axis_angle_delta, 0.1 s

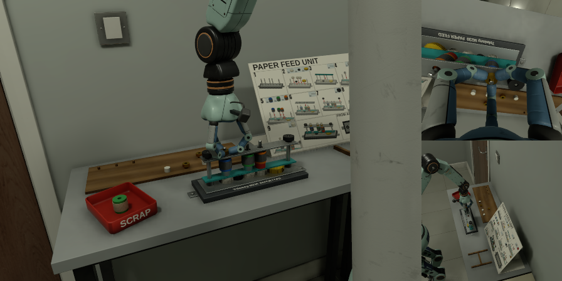R 403 125 87, 0 -1 -100, 38 93 0, 16, tips 0 -16 132, 14 7 131, -14 7 132. Base. Camera -199 371 357, 89 -31 -34, -36 -93 -7

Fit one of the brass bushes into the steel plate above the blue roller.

position: 0.0 0.0 0.0; rotation: 0.00 0.00 1.00 0.5; gripper: 0.1; thumb: 0.0 0.2 -0.1; index: -0.4 -0.2 -0.2; middle: 0.3 -0.3 -0.2
base: 0.0 0.0 0.0
